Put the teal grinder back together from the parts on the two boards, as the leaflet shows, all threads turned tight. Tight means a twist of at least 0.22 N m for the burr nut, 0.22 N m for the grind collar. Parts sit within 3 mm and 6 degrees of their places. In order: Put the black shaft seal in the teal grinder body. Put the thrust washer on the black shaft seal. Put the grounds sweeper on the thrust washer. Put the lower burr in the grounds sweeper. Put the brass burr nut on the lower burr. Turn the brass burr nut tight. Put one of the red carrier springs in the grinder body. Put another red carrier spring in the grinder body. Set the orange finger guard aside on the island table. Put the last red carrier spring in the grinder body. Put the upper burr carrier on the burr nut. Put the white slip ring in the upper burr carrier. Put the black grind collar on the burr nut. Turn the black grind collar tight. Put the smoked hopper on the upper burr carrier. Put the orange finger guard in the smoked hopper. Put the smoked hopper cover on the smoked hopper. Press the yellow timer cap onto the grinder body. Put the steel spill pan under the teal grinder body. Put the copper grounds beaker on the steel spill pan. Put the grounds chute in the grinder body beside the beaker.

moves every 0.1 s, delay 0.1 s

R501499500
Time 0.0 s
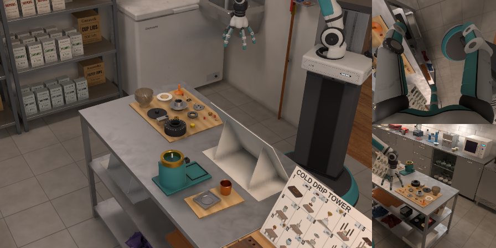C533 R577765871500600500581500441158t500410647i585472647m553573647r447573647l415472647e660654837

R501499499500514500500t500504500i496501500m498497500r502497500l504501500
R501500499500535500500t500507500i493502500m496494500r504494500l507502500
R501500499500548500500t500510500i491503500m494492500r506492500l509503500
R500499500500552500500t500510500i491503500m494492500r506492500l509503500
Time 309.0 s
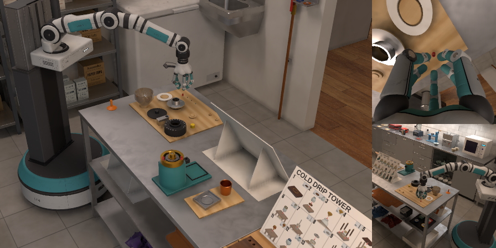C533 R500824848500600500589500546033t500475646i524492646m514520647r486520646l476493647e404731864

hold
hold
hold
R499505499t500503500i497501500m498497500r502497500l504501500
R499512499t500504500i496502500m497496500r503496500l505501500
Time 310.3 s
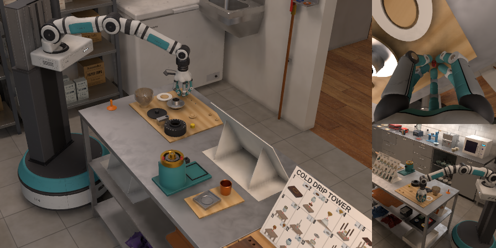C533 R500836848500600500589500546020t500481646i518494646m510514645r490514646l483495646e405738863

Rt500500501i500500501m500500501r500499500l501500500
Rt500502499i497501499m498497499r502497499l503501498
Rt500507496i491503495m494493495r506492495l509503495
Rt500499501i503499502m502502502r498503502l497499502
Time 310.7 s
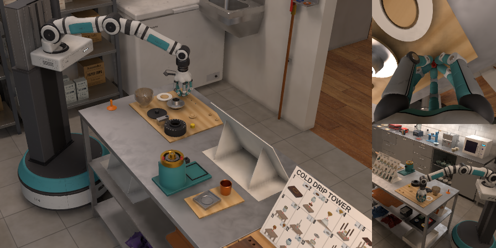C533 R500836848500600500589500546014t500483645i515495645m508511645r492511644l487496644e405738863

Rt500500502i506498503m504505503r497504503l494498503
Rt500497502i503499502m502502502r498503502l497499502
Rt500503499i495502498m497496498r503496498l505502498
Rt500506496i488504494m493490494r507491494l511504494
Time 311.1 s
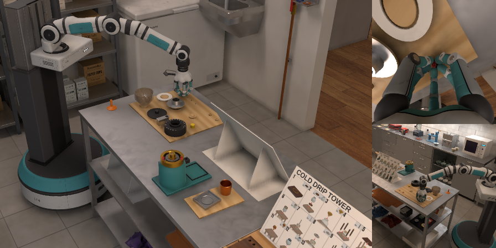C533 R500836848500600500589500546015t500485646i517494646m509513646r491512645l485495645e405738863

Rt500502501i500500501m500500501r500500501l499500501
Rt500499502i505499503m503504503r497504503l495499503
Rt500499501i501500500m500501501r499501501l499500501
Rt500504497i492503496m495494496r504494496l508503496
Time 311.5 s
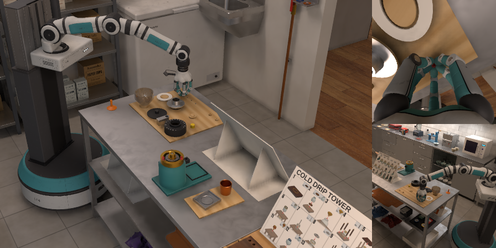C533 R500836848500600500589500546011t500486646i514495646m508511645r492511645l487496645e405738863

Rt500507496i488504494m493490494r507490494l512504494
Rt500501502i500500502m500500502r500500502l500500502
Rt500499501i501499501m501501501r499501501l499500501
Rt500503498i496501497m497497497r502497497l504501497
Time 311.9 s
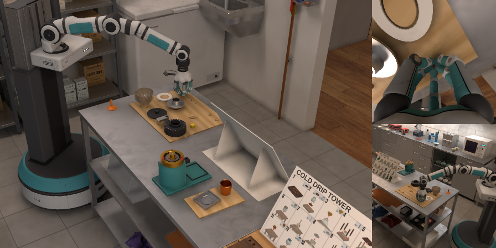C533 R500836848500600500589500546007t500488645i512496645m506509645r494509645l489497645e405738863

Rt500506495i491503493m494492493r506493493l510503493
Ri492503494r505493495l509502494
Rt500505497i493502496m496494496r504495497
hold
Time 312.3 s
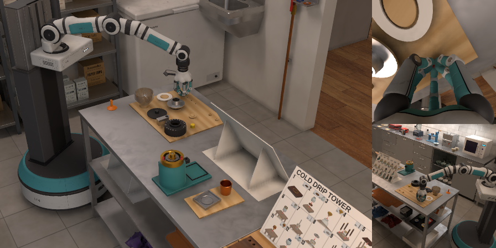C533 R500836848500600500589500546006t500488645i511497644m506508644r494508644l490497644e405738863

hold
R498498500
R498497500
R499495500
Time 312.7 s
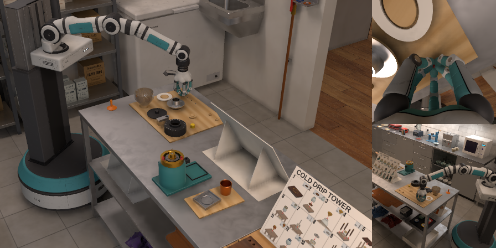C533 R500836848500600500589500546006t500488645i511496644m506508644r494508644l490497644e405738863

R499495500
hold
hold
hold
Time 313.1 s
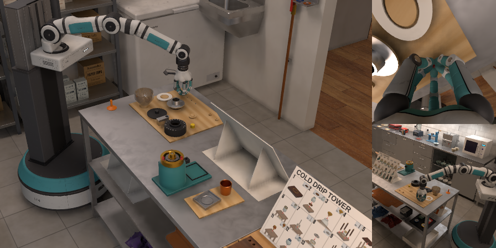C533 R500835848500600500589500546006t500488645i511496644m506508644r494508644l490497644e405737863

R498493499
R497486498
R493478494
R487475487
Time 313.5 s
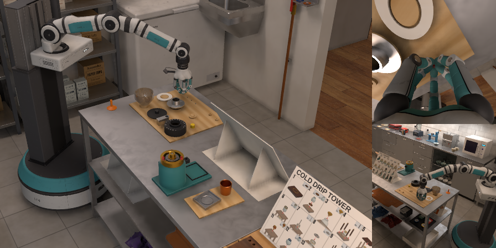C533 R500831848500600500589500546006t500488645i511496644m506508644r494508644l490497644e405735863

R476472475500501500500
R466472464499502500500m495495496r503496497l508501496
R459473456499503500500
R456476453499503500500
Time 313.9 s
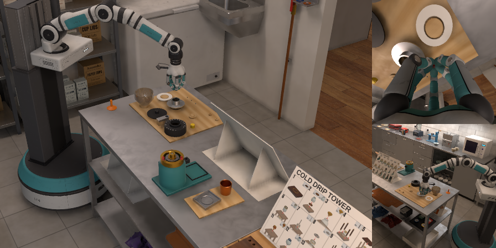C533 R489820835501600499590500544006t500488645i511496644m506508644r494508644l490497644e398719859

R455479452499503501500
R455480452499503501500
R454481451498504500500
R454482451498504500500
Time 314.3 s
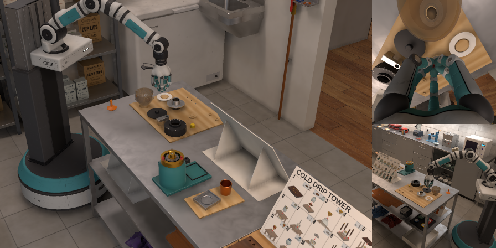C533 R469811814501600498592500540006t500488645i511497644m506509644r494508644l490496645e386703851

R454483451498504501500
R454484451498505501500
R454484451498505501500
R454484451498504501500
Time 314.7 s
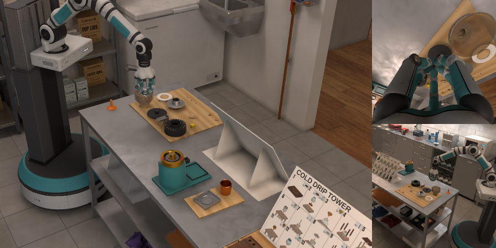C533 R450804792500600495594501533006t500488645i511497644m506509644r494508644l490496645e374694844

R454485451498504500500m496494496r502496498l509502495
R454486451498505500500
R454486451498505501500
R454485451498504501500
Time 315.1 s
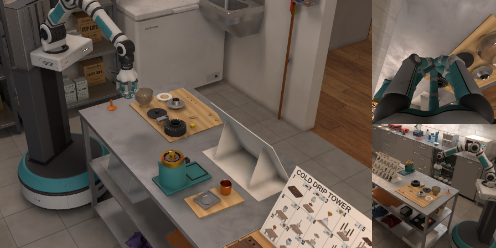C533 R430798770500600493596502527006t500488645i511497644m506508644r493508644l490497645e364689838

R454486451498504500500
R454486452498504500500
R454486452498503501500
R455487452498503501500
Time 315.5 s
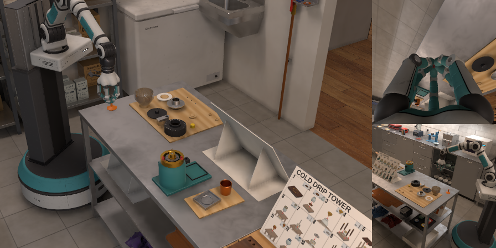C533 R410792749499600490598503521006t500488645i511497644m506508644r493508644l490497645e355689831

R457488455498503501500
R461488459t500506497i492501496r503497498l509502494
R468490467499501500500
R475492474499501500500
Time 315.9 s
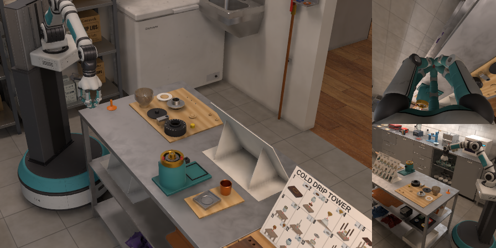C533 R392787729498599489598504518006t500488645i511496644m506508644r493509644l490497644e349692823

R484494484
R490496491
R495497497
hold
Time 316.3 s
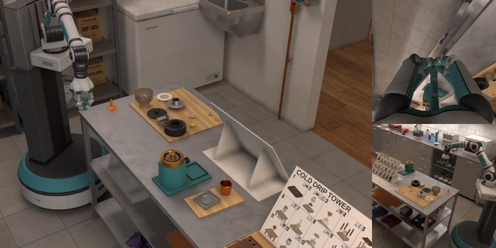C533 R386785722498599488598504517006t500488645i511496644m506508644r493509644l490497644e346694819

hold
R500499501500501500500
hold
hold
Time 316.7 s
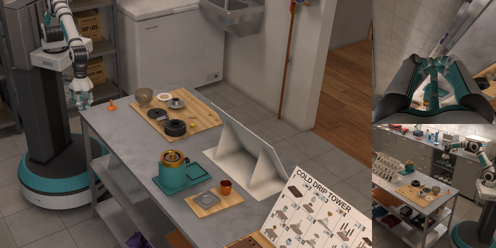C533 R386785722498599488599504516006t500488645i511496644m506508644r493509644l490497644e346694819

hold
hold
R500499502
R500499503
Ri492502495
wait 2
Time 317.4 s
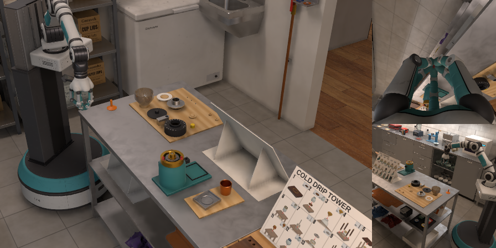C533 R386785722498599488599504516006t500488645i511496644m506508644r493509644l490497644e346694819

B499498501
B497493505
B494486510
B491478515
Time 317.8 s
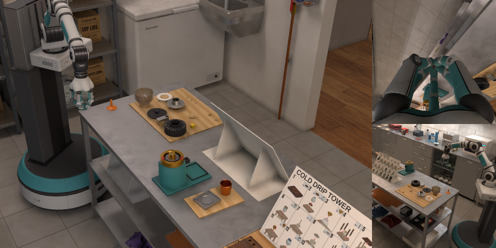C533 R386785722498599488598504517006t500488645i511496644m506508644r493509644l490497644e346694818

B489470520
B487464525
B484459529
B482454532
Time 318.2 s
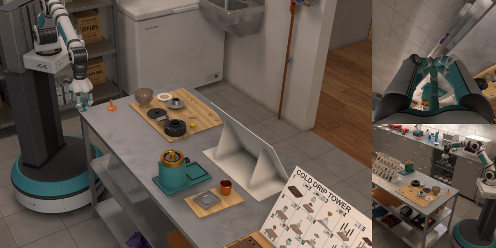C533 R386785718499599488597504523006t500488645i511496644m506508644r493509644l490497644e340694811

B481450535
Ri493503495r502497498 B481447537
B480445538
B480445539
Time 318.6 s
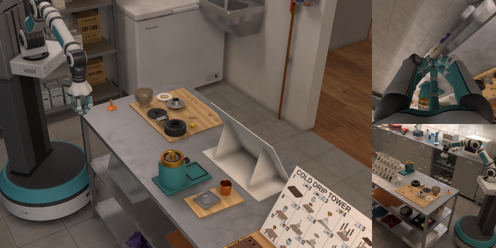C533 R387785711500599488594504533006t500488645i511497644m506509644r493509644l490497644e332694799

B480446538
B480447537
B481449535
B483453532
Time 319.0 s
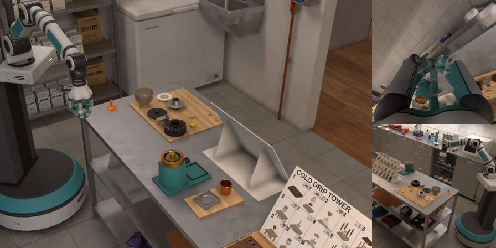C533 R389785703501599488590504543006t500489645i511497644m506509644r493509645l490497644e324694784

B484459529
B486464526
B489470521
Ri493501496r503497498 B491477516
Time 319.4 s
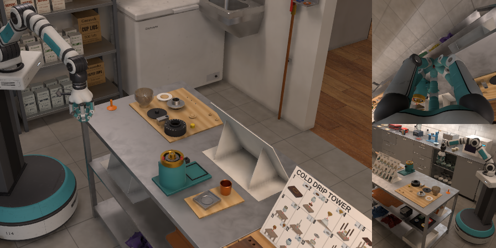C533 R391785697502599489586504551006t500489645i511497644m506509644r493509645l490497644e319694772

B494485511
B497493506
hold
hold
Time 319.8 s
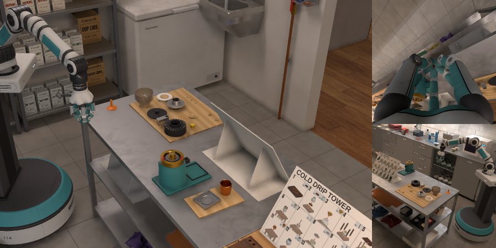C533 R392785694503599489584504555006t500489645i511497644m506509644r493509645l490497644e317694767

hold
hold
hold
B502495503
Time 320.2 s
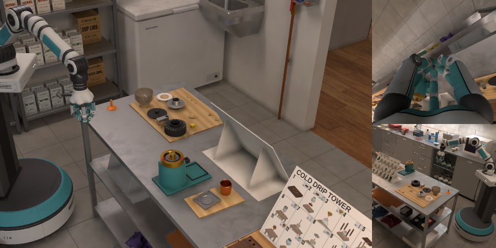C533 R392785695503599489584504555006t500489645i511497644m506509644r493509645l490497644e317694767

B505487507
B509479511
B512471515
R500500499 B515464519
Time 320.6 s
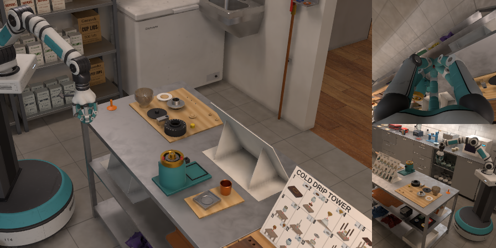C533 R396785693503599488583504556006t500489645i511497644m506509644r493509645l490497644e320694763

B518457523
B520451526
B522447529
B524443531
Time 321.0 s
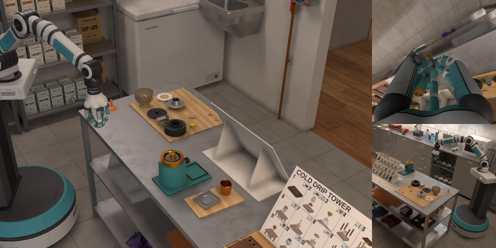C533 R412785684504599489579504562006t500489645i511497644m506509644r493509645l490497644e331694750

B526439533
B527437534
B528437534
B528437534
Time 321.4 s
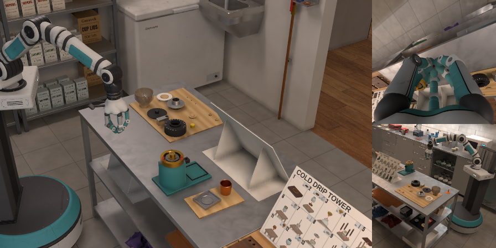C533 R435785674505599489572504569006t500489645i511497644m506509644r493509645l490497644e348694731

B527438533
B525440532
B524444531
B522448528
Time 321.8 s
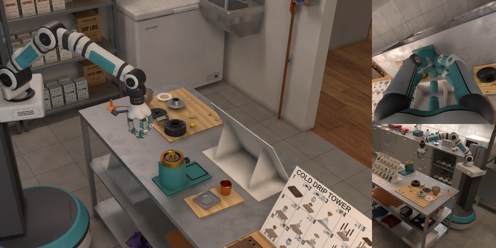C533 R460785666506599490565504576006t500489645i511497644m506509644r493509645l490497644e367694714

B519453525
Rt499506496i494502497m495494496l509502494 B517459522
B514466518
B511474514
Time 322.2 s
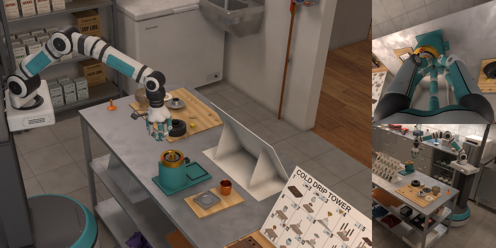C533 R479785661507599490559504581006t500489644i511497644m506509644r493509645l490497644e383694702

B507482510
B504490506
hold
hold
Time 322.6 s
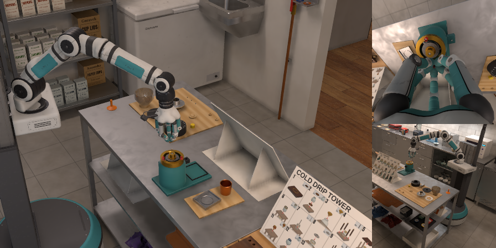C533 R487785660507599491556504583006t500489644i511497644m506509645r493509645l490497644e389694698

hold
hold
Rt499505497i493501496m495493495l509502495
hold
